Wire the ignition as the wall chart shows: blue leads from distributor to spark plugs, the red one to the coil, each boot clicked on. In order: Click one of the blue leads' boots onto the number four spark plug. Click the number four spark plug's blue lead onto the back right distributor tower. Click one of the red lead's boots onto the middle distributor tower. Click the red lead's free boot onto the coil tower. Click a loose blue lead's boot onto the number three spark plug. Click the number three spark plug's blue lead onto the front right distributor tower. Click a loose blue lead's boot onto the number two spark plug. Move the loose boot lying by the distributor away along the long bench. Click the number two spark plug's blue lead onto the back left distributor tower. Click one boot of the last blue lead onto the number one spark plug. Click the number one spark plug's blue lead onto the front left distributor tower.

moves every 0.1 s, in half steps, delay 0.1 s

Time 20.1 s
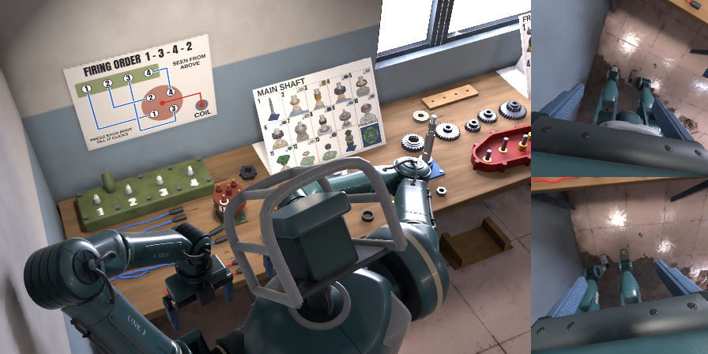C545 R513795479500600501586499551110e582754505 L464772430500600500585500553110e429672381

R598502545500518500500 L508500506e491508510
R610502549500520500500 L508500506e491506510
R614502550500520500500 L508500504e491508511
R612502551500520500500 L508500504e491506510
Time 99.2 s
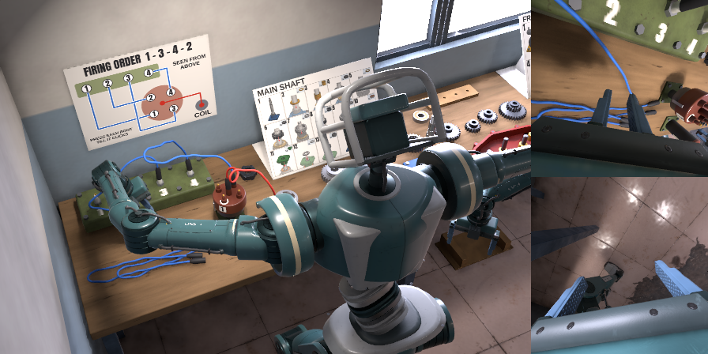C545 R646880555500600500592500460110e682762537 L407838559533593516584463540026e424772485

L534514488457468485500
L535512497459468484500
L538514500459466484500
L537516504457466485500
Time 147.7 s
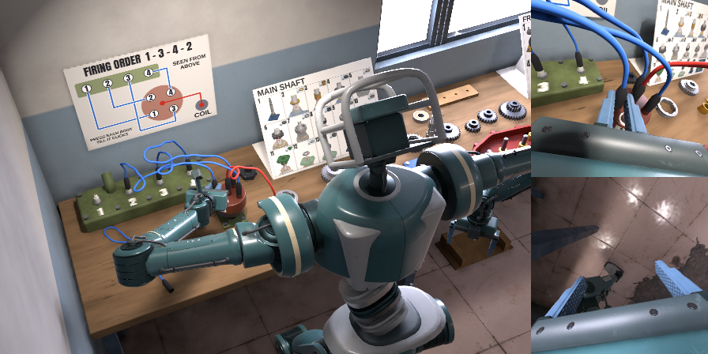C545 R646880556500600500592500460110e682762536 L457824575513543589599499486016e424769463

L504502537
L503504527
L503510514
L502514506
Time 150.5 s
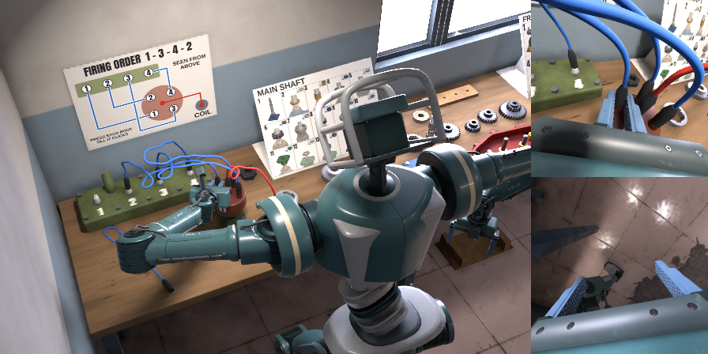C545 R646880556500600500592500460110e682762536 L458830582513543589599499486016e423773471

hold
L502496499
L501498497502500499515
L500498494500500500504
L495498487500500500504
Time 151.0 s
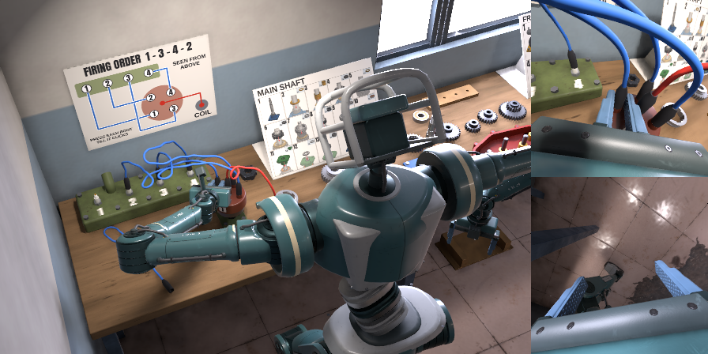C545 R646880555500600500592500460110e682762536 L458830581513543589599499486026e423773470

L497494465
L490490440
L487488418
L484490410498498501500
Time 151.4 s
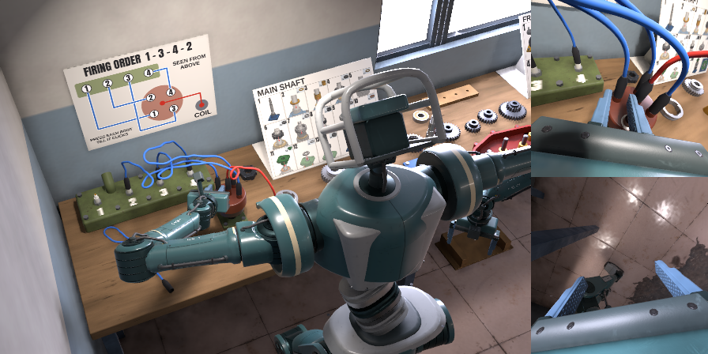C545 R646880555500600500592500460110e682762536 L457828572513542590599499486026e425771457

L484500417490496497500
L483498438488494496500
L483502449484492495500
L481504451480490496500
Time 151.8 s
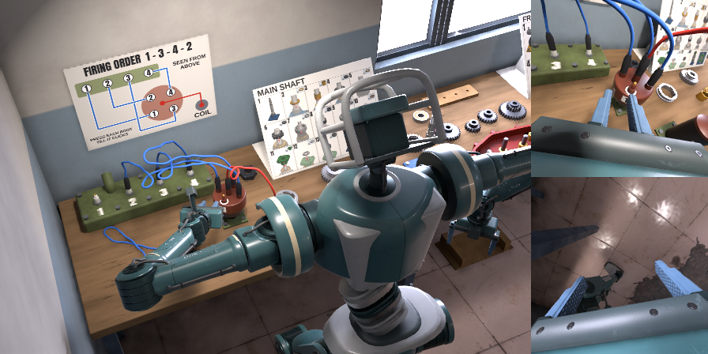C545 R646880555500600500592500460110e682762536 L453827556511549587599496490026e430768441

L480506454473488494500
L478510455466486493500
L473516452459482491500
L468520450454480488500
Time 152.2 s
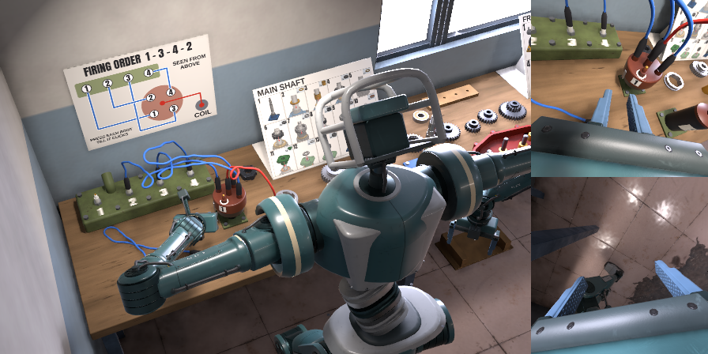C545 R646880556500600500592500460110e682762536 L448829545506566574600491501026e433760437

L466522450452478489500
L465524453454478488500
L463526453454478488500
L462526452452480489500
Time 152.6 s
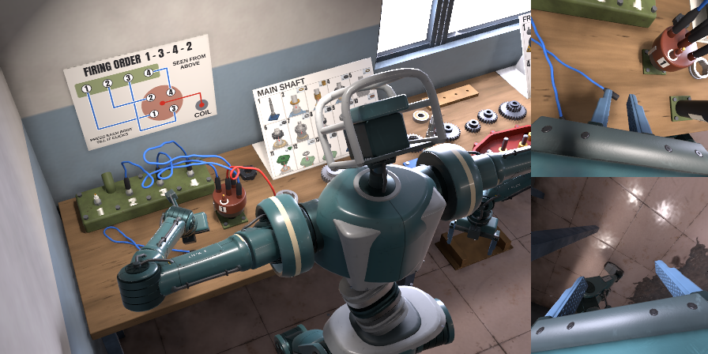C545 R646880556500600500592500460110e682762536 L441834535502588548597486521026e432760439

L462526452452478489500
L462526452452478489500
L462526452452478489500
L465524453452478489500
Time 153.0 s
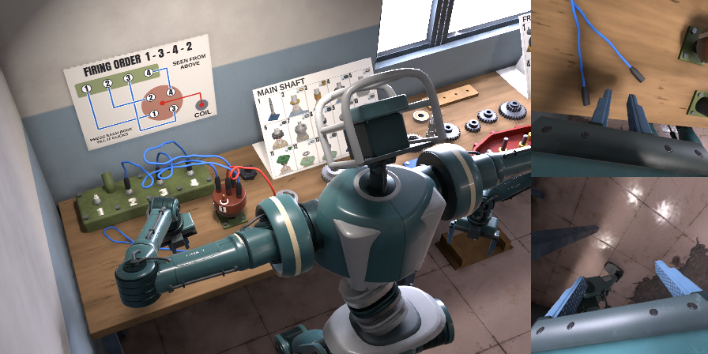C545 R646880555500600500592500460110e682762536 L432840524505599514591489540026e429765446

L466522455456480490500
L466522457461484492500
L473516465473490494500
L484510478484494497500
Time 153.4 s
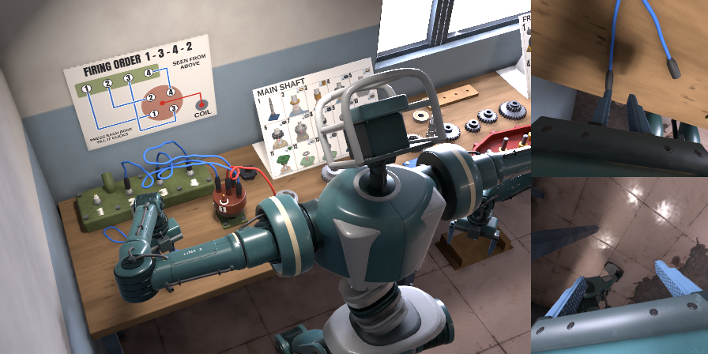C545 R646880555500600500592500460110e682762536 L425845515512598485584498553026e426771452

L492506490
hold
L499500498
hold
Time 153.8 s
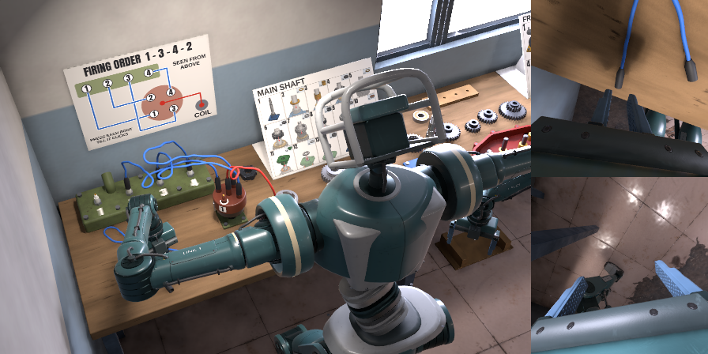C545 R646880555500600500592500460110e682762536 L423846513514597481584499555026e426771452

L500502500498498501500
L500510500495498498500
L501520497490498495500
L502536495483496489500
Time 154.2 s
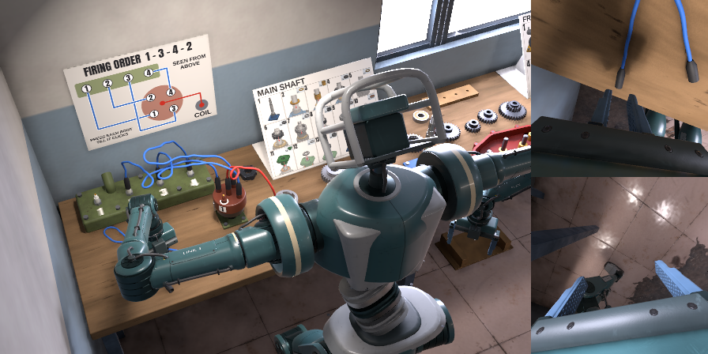C545 R646880555500600500592500460110e682762536 L423847513515597478583500556026e426773454

L504550492478494484500e493536547
L504552492478494484500e495532546
L502544493482496489500
L504534492489498493500
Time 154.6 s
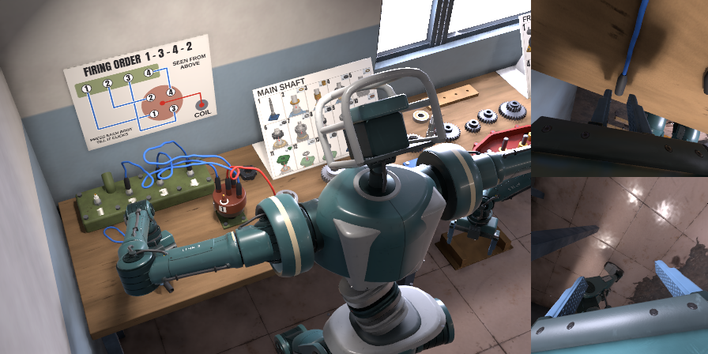C545 R646880556500600500592500460110e682762536 L424857512526590465581500559026e425780464

L502524495
L501516497
L502510499
hold
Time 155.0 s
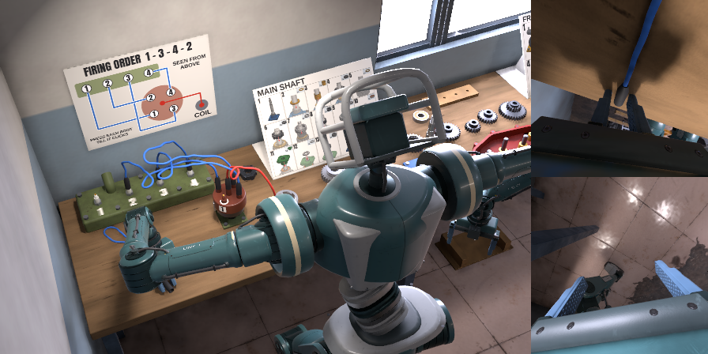C545 R646880555500600500592500460110e682762536 L425862511528588462580500560026e425782465

hold
L500502500500500500474
hold
hold
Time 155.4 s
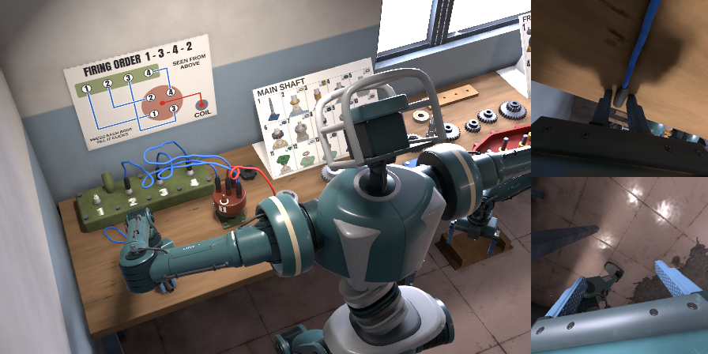C545 R646880555500600500592500460110e682762536 L425862511528588462580500559020e425782465

hold
hold
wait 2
L496488499
L490470501501500504500
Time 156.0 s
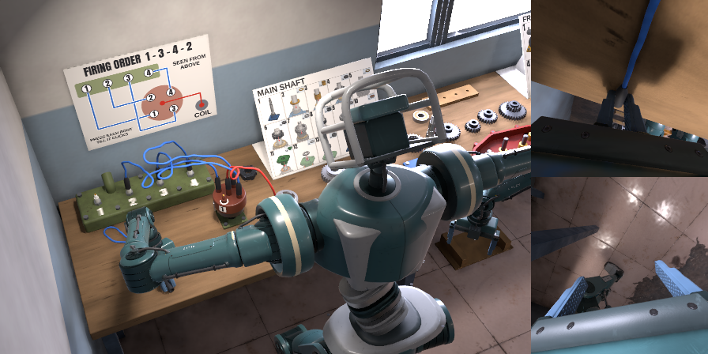C545 R646880556500600500592500460110e682762536 L425862511528588462580500559016e425782465

L482444508511500507500
L472426512518502511500
L457416517526504514500
L444416521531506517500
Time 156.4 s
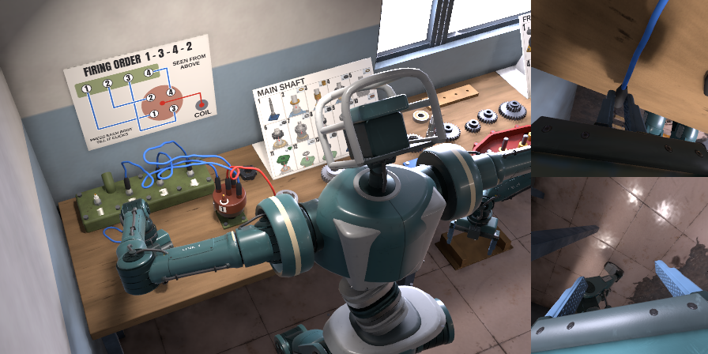C545 R646880556500600500592500460110e682762536 L421851512523592469581500559016e425777460

L434422524534506520500
L427426527535506522500
L422432533537506521500
L421438540537506521500
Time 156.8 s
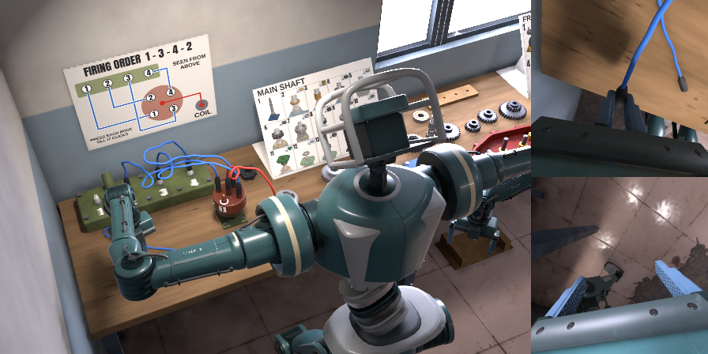C545 R646880555500600500592500460110e682762536 L405832518507600495584497554016e427768450

L419446553537506521500
L420454563537506523500
L424464574537506523500
L429474583537506523500
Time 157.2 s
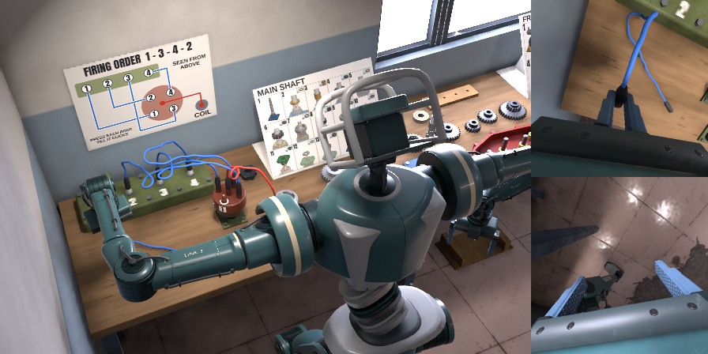C545 R646880555500600500592500460110e682762536 L390822529493598520586496550016e427767450

L434486592537506523500
L439498595537506523500
L448516596537506523500
L456530595537506523500
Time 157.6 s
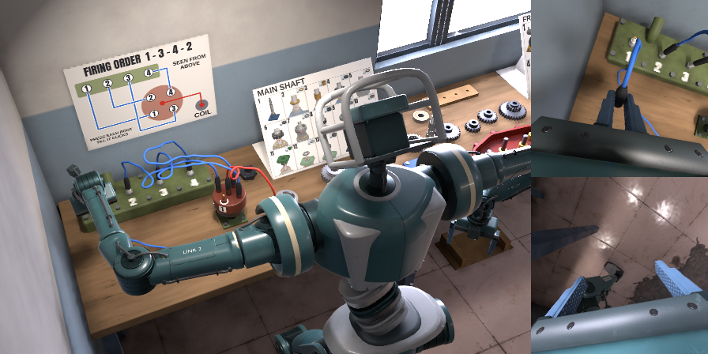C545 R646880555500600500592500460110e682762536 L374818550479584550589497544016e425773460

L468542593537506523500e495530542
L475550589537506521500
L477544588534506520500
L477536582531504517500
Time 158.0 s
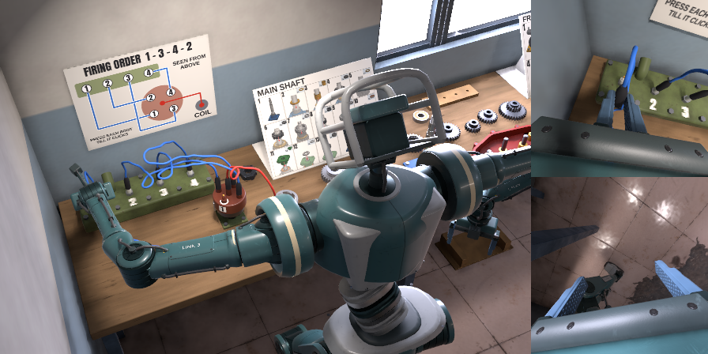C545 R646880555500600500592500460110e682762536 L367826570470563571592499540016e424781470

L483522561523502513500
L489514535513502508500
L495506516506502504500
hold
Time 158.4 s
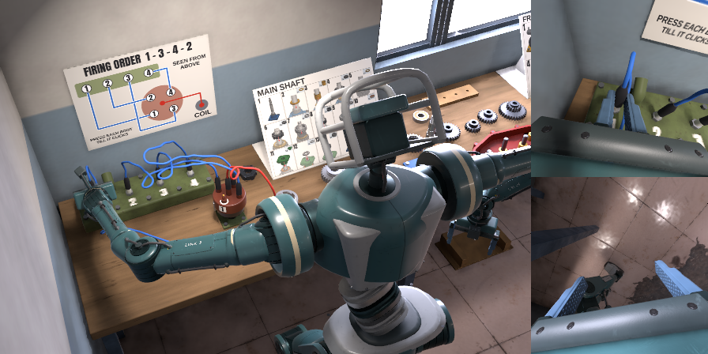C545 R646880555500600500592500460110e682762536 L364830581466550580592501538016e426789478

hold
hold
hold
hold
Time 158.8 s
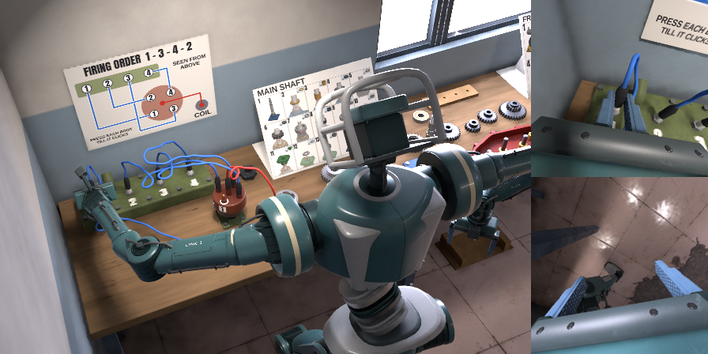C545 R646880555500600500592500460110e682762536 L364830582466549580592501538016e426789478

hold
hold
hold
L501504504
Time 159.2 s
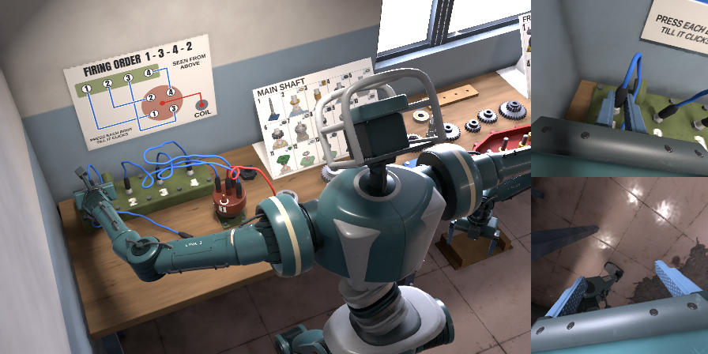C545 R646880555500600500592500460110e682762536 L364830582466549580592501538016e426789478

L500508506
L498514511
L496518514502500499500
L499520511
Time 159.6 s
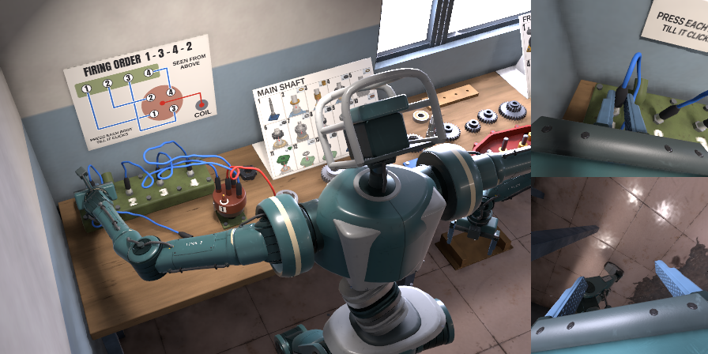C545 R646880555500600500592500460110e682762536 L363832583467549580593501538016e427791481

L499522504
L499520503
L501518502
L500512500
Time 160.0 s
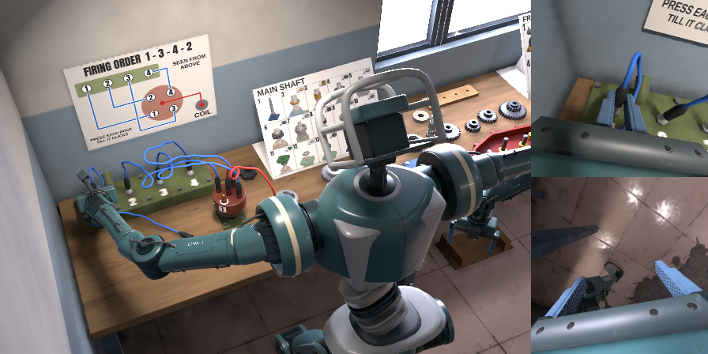C545 R646880555500600500592500460110e682762536 L363837585467549581593501538016e428794483

L500506500
L500506500
hold
hold
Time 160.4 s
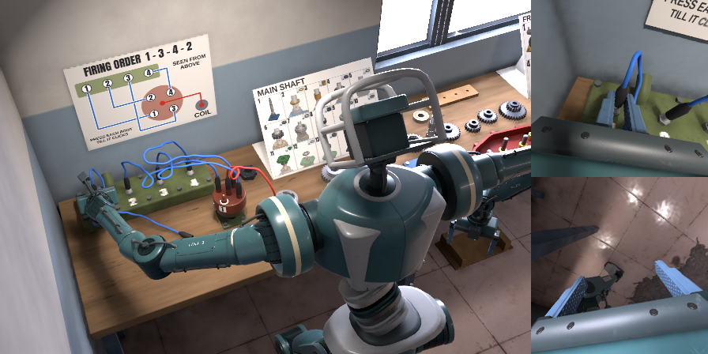C545 R646880555500600500592500460110e682762536 L363837585466548581592501538016e429794484

hold
L504512501499500498500
L504522499
L504528499
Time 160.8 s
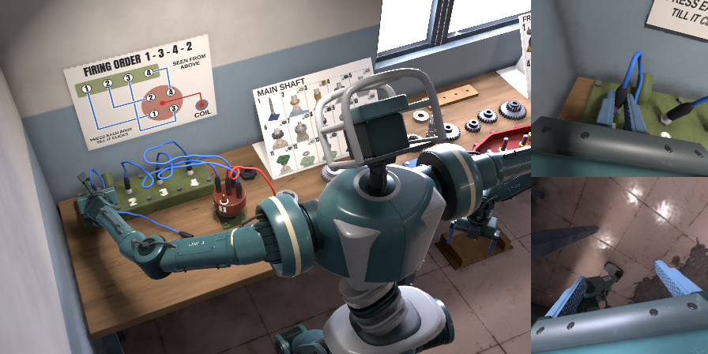C545 R646880555500600500592500460110e682762536 L363838585466548581592501539016e429795484

L504532501
L504534501
hold
hold
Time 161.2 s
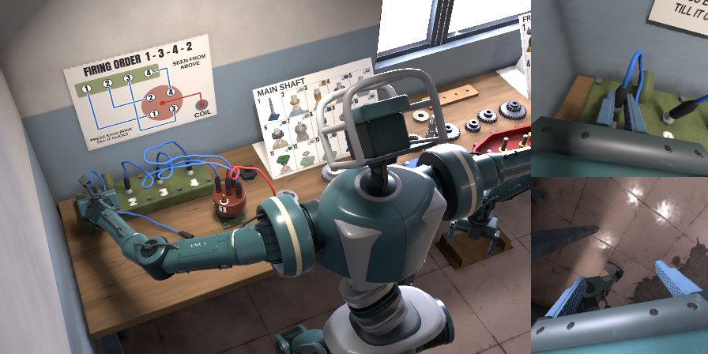C545 R646880555500600500592500460110e682762536 L363840584465546582592500539016e430797485

L504524501
L504514501
L504504501
L504498501
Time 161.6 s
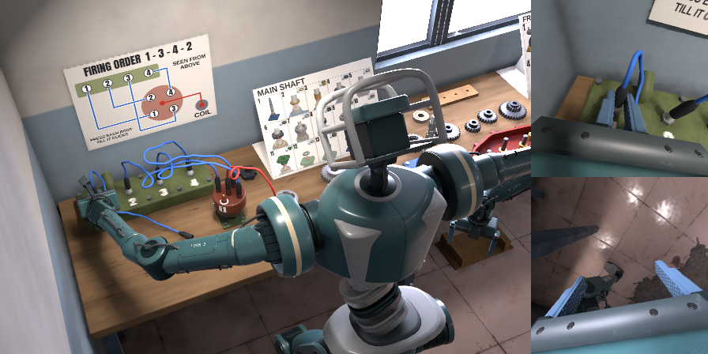C545 R646880555500600500592500460110e682762536 L363840584465547581592500539016e429796484

L504494501
L504492501
hold
hold
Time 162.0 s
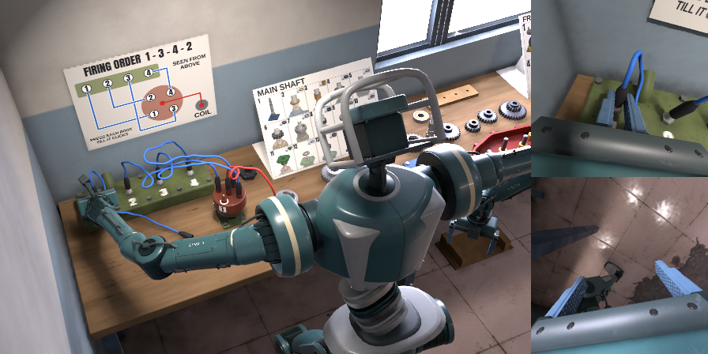C545 R646880556500600500592500460110e682762536 L363840585466549580592501539016e429795484

L504496501
L504500499500502500514
L507500496500502500504
L510496486499500498512
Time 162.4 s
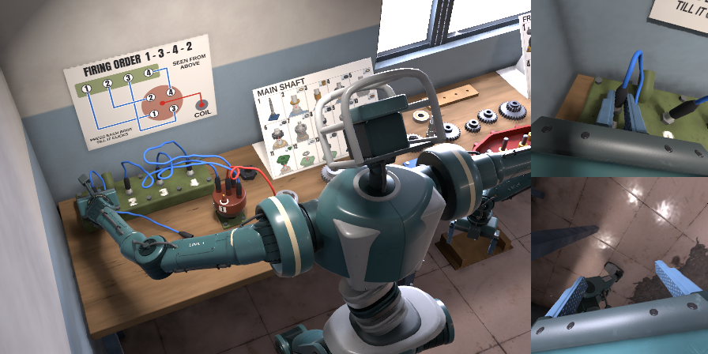C545 R646880556500600500592500460110e682762536 L363840585466548581592501539016e429796484

L519488464499500496500
L532480438496500493516
L545476415488498483500e479426406
L541476410484492472500
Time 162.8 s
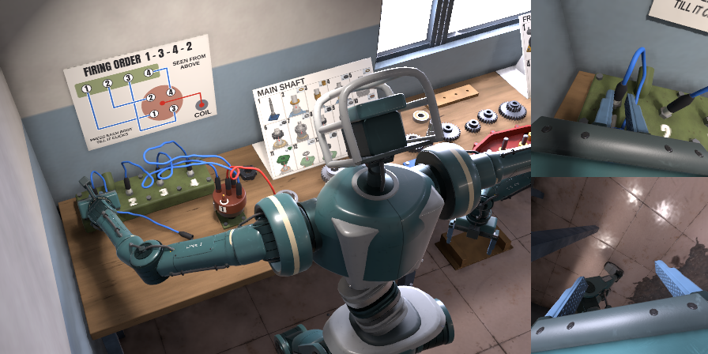C545 R646880556500600500592500460110e682762536 L367838576467551579592499540028e426787470

L541494421478486461500
L543498426473484458500
L546496429473484457500
L550500435472484455500
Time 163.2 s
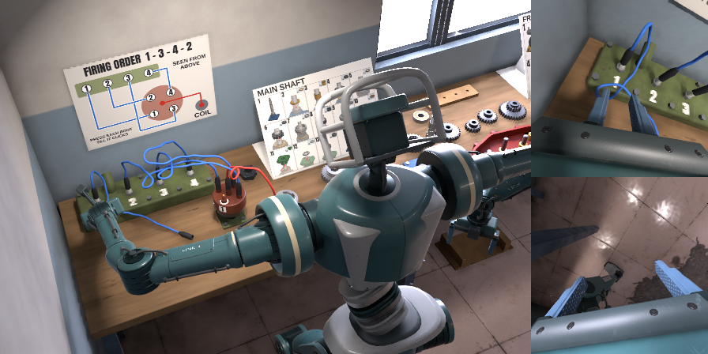C545 R646880555500600500592500460110e682762536 L376836559476572566585482550032e425776459

L554506441472484455500
L560510448472484455500
L567516456474484454500
L570520463474484454500
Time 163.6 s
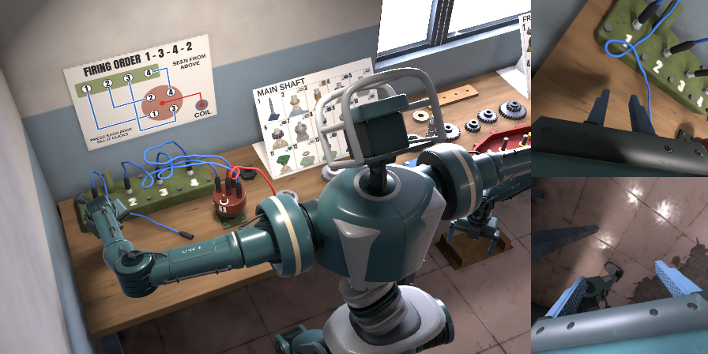C545 R646880556500600500592500460110e682762536 L388838547497588547570468564032e425773456

L573524471472486455500
L574524477472486455500
L576526481472484455500
L575528485473484457500
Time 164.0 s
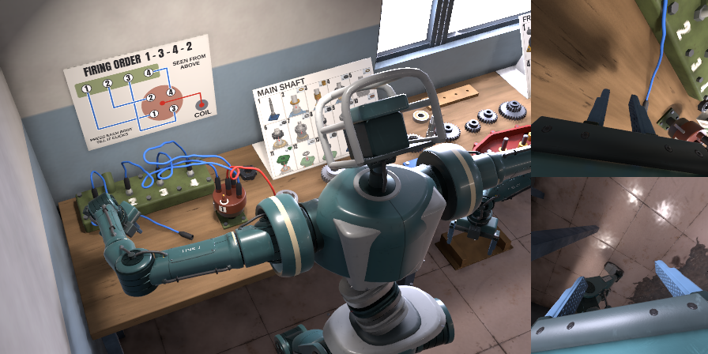C545 R646880556500600500592500460110e682762536 L404843540523593529551463578032e425776460

L576528500473484457500
L572526513473484457500
L564522533472484455500
L552518548474486456500e506544591
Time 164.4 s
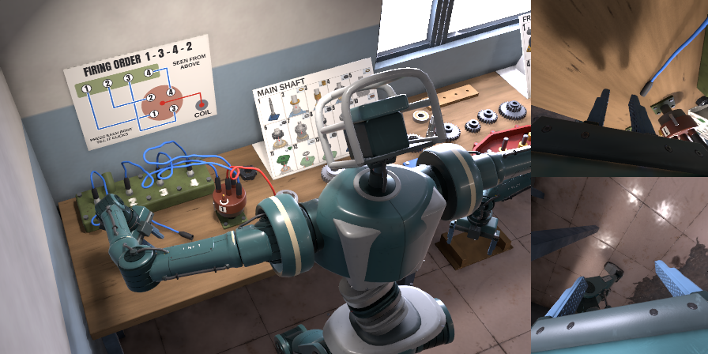C545 R646880555500600500592500460110e682762536 L419849541550585514529468590032e425784471

L542512562476488462500
L530508564481488470500
L521504550487492481500
L511502532495496491500
